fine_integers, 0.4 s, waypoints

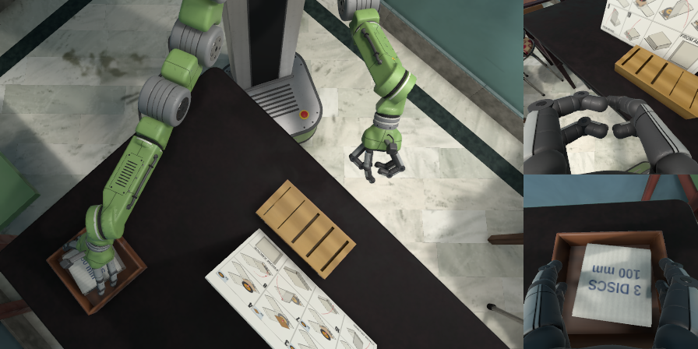R 562 -732 904, 24 -57 -79, -92 -40 0, 126, tips 19 -78 145, 18 77 145, -18 77 144, -18 -77 145. L 594 61 983, 71 -30 -64, -39 -92 0, 0, tips 0 0 147, 18 -11 108, -18 -11 108, -18 11 108. Base. Camera 669 -282 1951, -18 7 -98, 33 95 1
56220,-73152,90393,22322,-14675,7684,12610,1867,-7756,14517,1842,7701,14461,-1842,7743,14430,-1842,-7746,14480,59448,6121,98258,26475,-5390,12379,0,-2,-9,14695,1842,-1106,10841,-1842,-1118,10819,-1842,1116,10814,0,0,0

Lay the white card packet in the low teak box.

55254,-70869,96226,22419,-14551,7723,12610,1867,-8256,14116,1842,8302,14160,-1842,8293,14130,-1842,-8296,14180,59441,6126,98259,26460,-5448,12344,0,46,19,14693,1842,-1196,10849,-1842,-1162,10884,-1842,1117,10858,1,6,1
